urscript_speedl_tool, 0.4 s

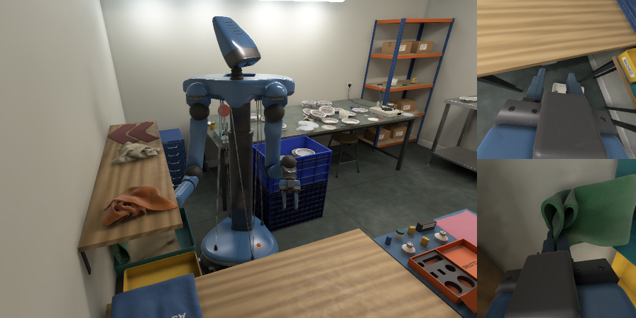R -528 749 905, -92 18 -34, 17 98 7, 8. L 229 734 1000, -5 64 -76, -100 0 6, 44. Base. Camera 1676, -1 44 90, 100 2 0

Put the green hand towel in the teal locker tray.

speedl(in_tool([0.001, 0.060, 0.013, -0.27, 0.00, 0.02]), a=5) # right
rq_move(242) # right
speedl(in_tool([0.000, 0.000, 0.000, 0.00, 0.00, 0.00]), a=5) # left
rq_move(136) # left
set_base([0.000, 0.000, 0.000])
